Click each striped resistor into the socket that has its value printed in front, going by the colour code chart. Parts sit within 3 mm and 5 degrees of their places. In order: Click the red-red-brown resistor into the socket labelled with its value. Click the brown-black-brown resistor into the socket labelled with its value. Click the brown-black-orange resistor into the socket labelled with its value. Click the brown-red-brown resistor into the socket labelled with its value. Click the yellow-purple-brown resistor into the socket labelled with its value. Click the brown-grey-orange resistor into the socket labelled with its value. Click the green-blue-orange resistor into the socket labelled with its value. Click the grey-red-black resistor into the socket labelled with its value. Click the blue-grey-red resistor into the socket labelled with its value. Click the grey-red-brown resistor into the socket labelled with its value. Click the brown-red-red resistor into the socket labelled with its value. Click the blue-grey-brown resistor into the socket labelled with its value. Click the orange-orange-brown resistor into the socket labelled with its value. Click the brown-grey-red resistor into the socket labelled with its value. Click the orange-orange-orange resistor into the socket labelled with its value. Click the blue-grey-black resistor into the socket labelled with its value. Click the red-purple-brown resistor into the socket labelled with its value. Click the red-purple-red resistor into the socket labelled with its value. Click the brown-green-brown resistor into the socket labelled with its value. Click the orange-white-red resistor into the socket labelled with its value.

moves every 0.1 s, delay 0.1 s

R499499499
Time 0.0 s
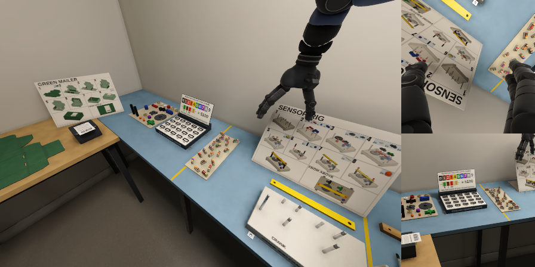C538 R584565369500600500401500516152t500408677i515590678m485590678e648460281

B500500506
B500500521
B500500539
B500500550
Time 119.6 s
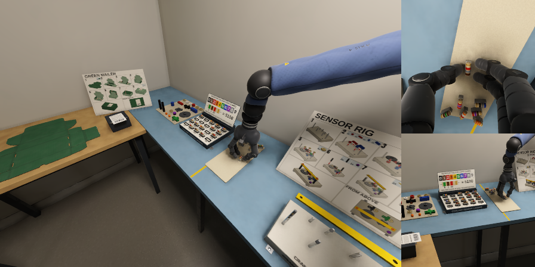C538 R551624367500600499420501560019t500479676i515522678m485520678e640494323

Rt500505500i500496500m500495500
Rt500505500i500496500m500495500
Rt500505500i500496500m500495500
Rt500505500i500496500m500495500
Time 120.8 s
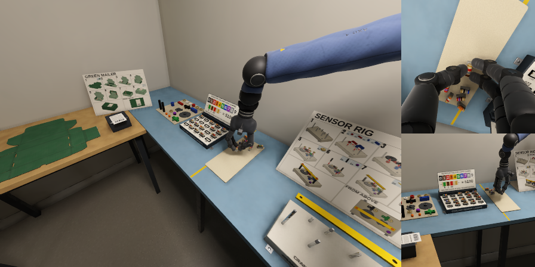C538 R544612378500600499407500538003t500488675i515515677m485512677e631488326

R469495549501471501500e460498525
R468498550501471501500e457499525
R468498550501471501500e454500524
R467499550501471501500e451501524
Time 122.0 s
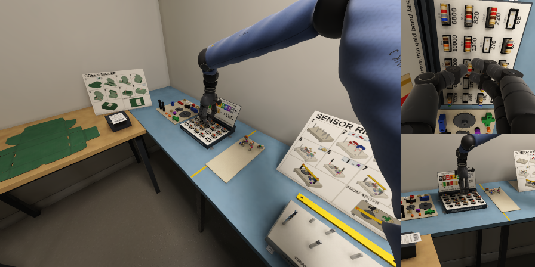C538 R513613430498600496424496436003t500488675i515515677m485512677e578487347

R499508500
R500505499501500500500
R499501499
hold
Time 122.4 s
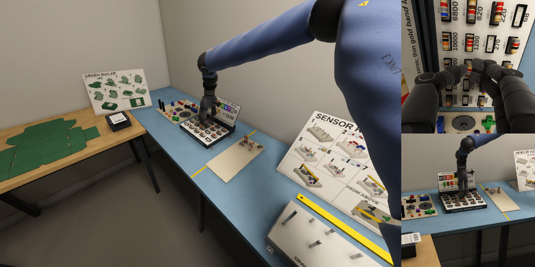C538 R512616431498600497424496435003t500488675i515515677m485512677e577489348

hold
hold
hold
R500499499
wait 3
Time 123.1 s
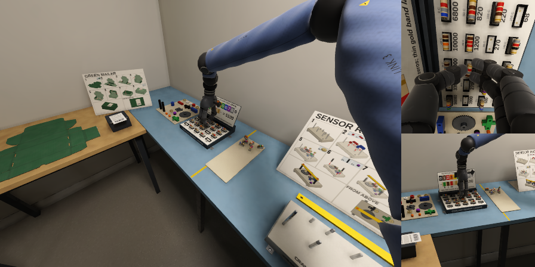C538 R512616431498600497424497435003t500488675i515515677m485512677e578489348

R499499499499496501500
R500499500498492502500
R500499501498491503500
R500500501498491503500
R499502501
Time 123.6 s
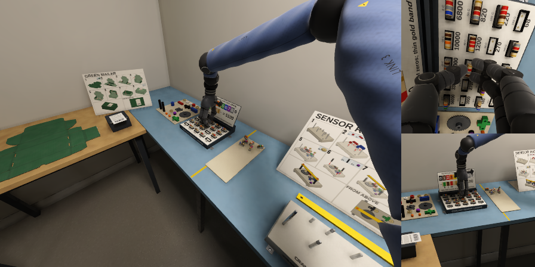C538 R513616431495600494432493427003t500488675i515515677m485512677e578490349

R497503500
R497504499500500500500
R499505499
R499509499
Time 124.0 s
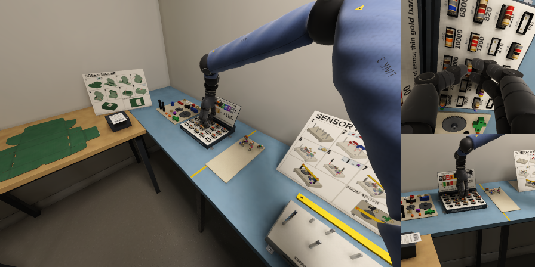C538 R512617431495600493434491425003t500488675i515515677m485512677e578491349

R499512499
R499515499
R499518499
hold
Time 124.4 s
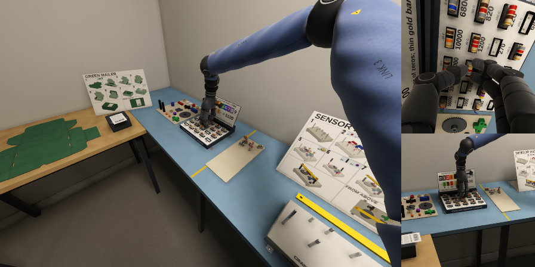C538 R512619432494600494434491425003t500489675i515516677m485513677e578493351

hold
R498509498
R498502498
R498497498e497497499
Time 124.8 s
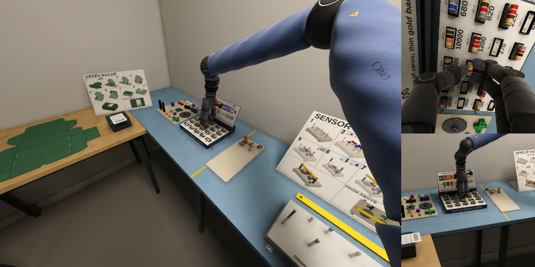C538 R512619433494600493434491425003t500489674i515516676m485514677e578493351

R498494498e497495499
R498494498
hold
hold
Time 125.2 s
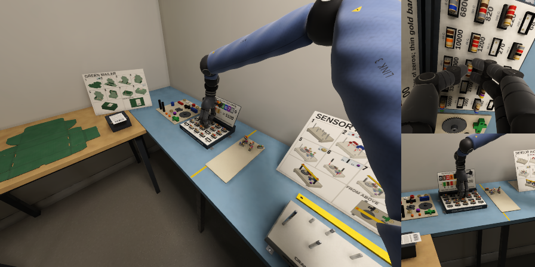C538 R512618431495600493434491425003t500488675i515515677m485513677e577491349

hold
Rt500511495i500491497m500491497
Rt500501500i500501500m500501500
R499492499t500499500i500502500m500502500
R499487498t500498500i500503500m500503500
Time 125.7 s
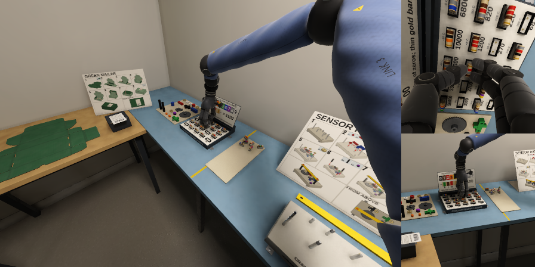C538 R512618431495600493434491425006t500487676i515516678m485514678e577490349

R500484497t500497499i500503500m500503500
R504485494t500495500i500501500m500503500
R513490486t500495500
R523495476t500496501m500502500
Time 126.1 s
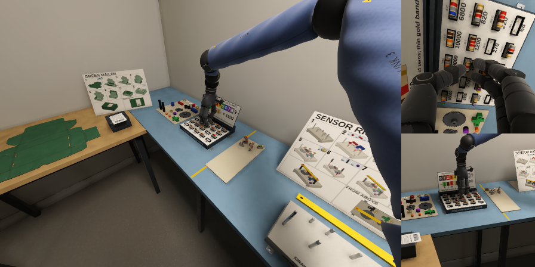C538 R514612430494600494434491425012t500483676i515519678m485517678e581486346

R535498469
R542499466e545491482
R547499467499504500500e547493480
R549499471499509500500e548497480
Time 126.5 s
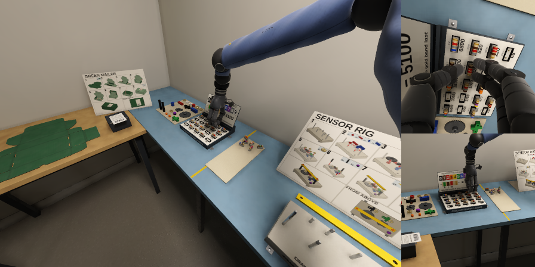C538 R527611419494600494434492425015t500480676i515518678m485518678e596483341

R552499477499515500500e551502479
R554499482499520500500e552509480
R554500487498523500500e557523482
R553502491498523500500e553526483
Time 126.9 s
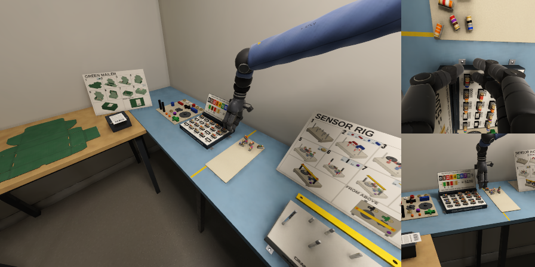C538 R549611409493600495420491440015t500480676i515518678m485518678e618482331

R544507496499519500500e538521487
R532511498499515500500e525516492
R517512499499509500500
R505509500500504499500
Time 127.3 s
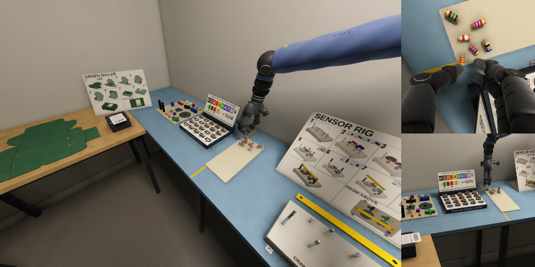C538 R568615407490599496407489466015t500480676i515518678m485518678e636491324

hold
R499500499
hold
hold
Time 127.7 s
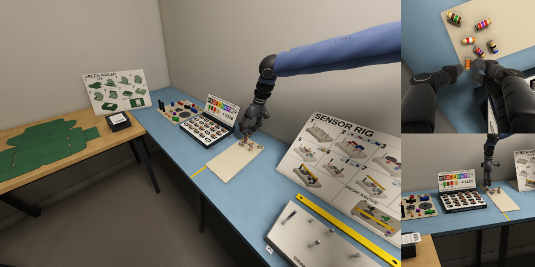C538 R570618407490599496405490469015t500480676i515518678m485518678e637493324

R498503499500499500500
R498508499
R498511499500499500500
R499511499
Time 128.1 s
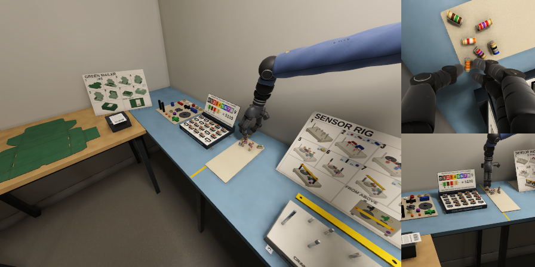C538 R570619407490599496406489469015t500480676i515518678m485518678e637494325

R499509499
R499505499e504512503
hold
R499500500
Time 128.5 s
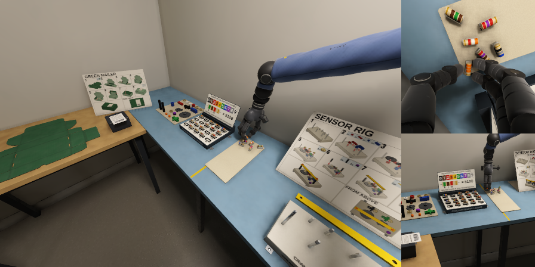C538 R570624407490599496406489468015t500480676i515518678m485518678e638498326

hold
hold
R499499499t500504500i500497500m500497500
Ri500496500m500496500
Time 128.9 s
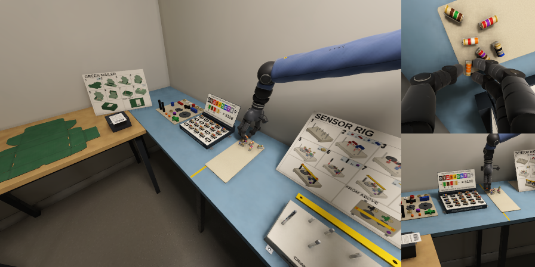C538 R569624407490599496406489468015t500480676i515518678m485518678e638498327

Rt500505500
Rt500505500i500496500m500496500
Rt500505500i500496500m500496500
R499498499t500501500i500501500m500499500
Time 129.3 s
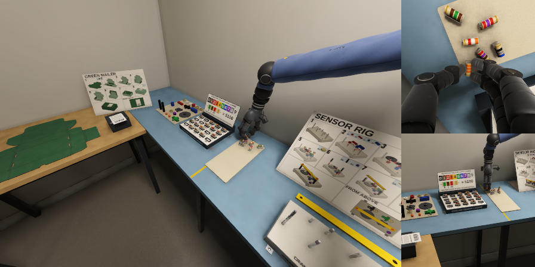C538 R569624407490599496406489468007t500485677i515515678m485515678e638498327

R499494499t500508496i500494497m500494497
R498488499t500517491i500487494m500487494
R489479497501498499500t500523488i500482492m500483492
R477474495501495498500
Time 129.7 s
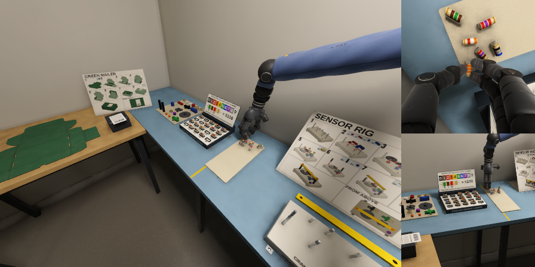C538 R569621407490599496406490468003t500488676i515514677m485513677e638497326

R461475493501492497500i500482493m500483493
R449480494501490496500e464483516
R442489498502489496500e455486521
R441495503502489496500e451490523
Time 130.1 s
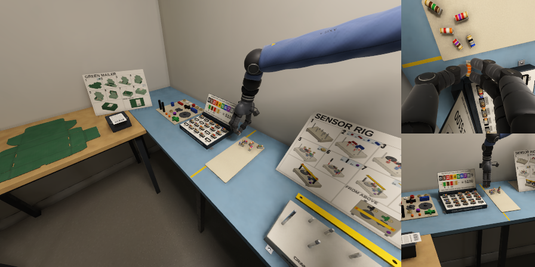C538 R549612405496600498411495454003t500488676i515513678m485513677e623488331

R446499510502489496500e449495524
R451498517502489496500e449497523
R455499524503489497500e448500522
R460499531503490497500
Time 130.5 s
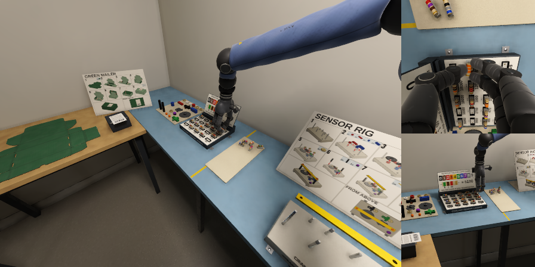C538 R528612412502600500420502440003t500488676i515513678m485513677e601485340

R466499538503493498500
R470499545502496499500
R476499550
R481500553e450518517
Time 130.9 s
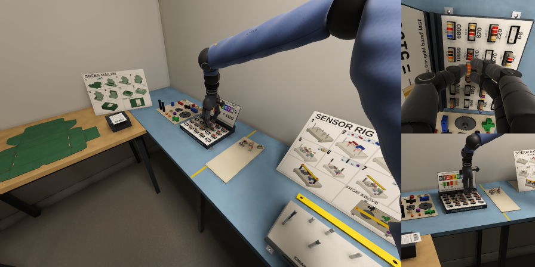C538 R516611428504600502424504435003t500488676i515513678m485513677e585488346

R487503547
R492506537
R497508521
R500507508
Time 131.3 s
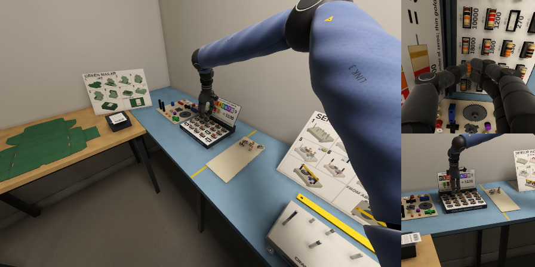C538 R511614446504600502424504435003t500488676i515513678m485513677e566496353

R501503501
hold
hold
hold
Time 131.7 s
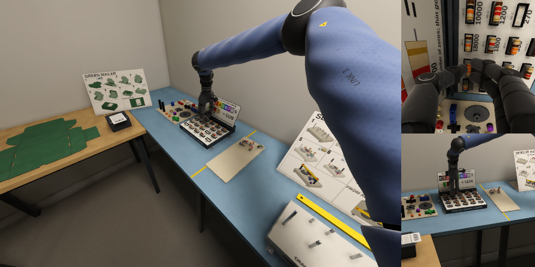C538 R511615447504600503424505435003t500488676i515513678m485513677e566497353

R500500501500498499500
R500501502500496498500
R499503502
R498504501
R499505500
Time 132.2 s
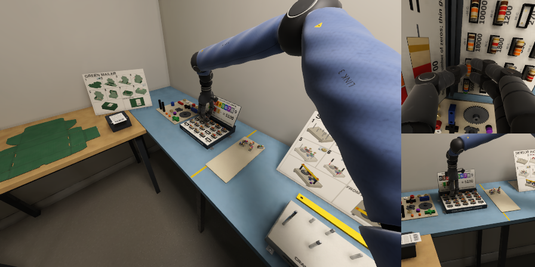C538 R512616448505600503427506432003t500488676i515513678m485513677e564498353

R500505500
R500510500
R500515500
R500518500
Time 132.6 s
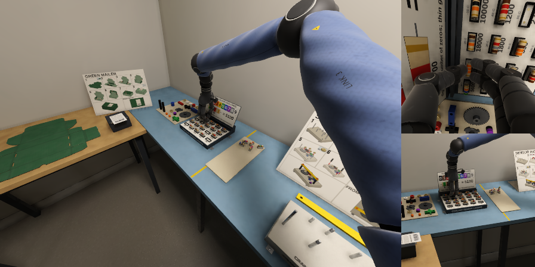C538 R512617449505600503427506432003t500488675i515514678m485513677e564499355

R500518500e500517507
R500519500e500518507
R500517501e499515506
R500510500e501512505
